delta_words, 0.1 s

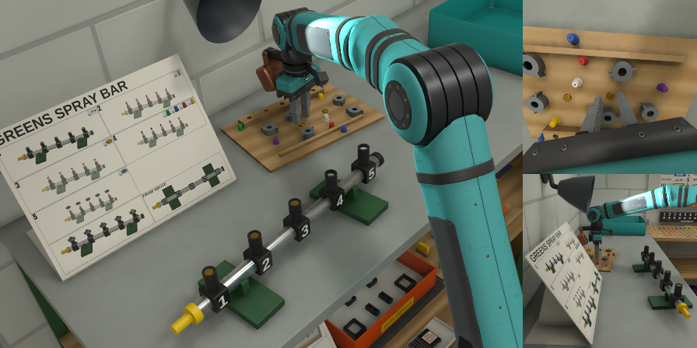R 19 745 1183, 0 100 0, -65 0 -76, 27. Base. Camera 782, -6 61 79, 99 10 0

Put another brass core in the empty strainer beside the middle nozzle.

R left 1 down 13 B500500500
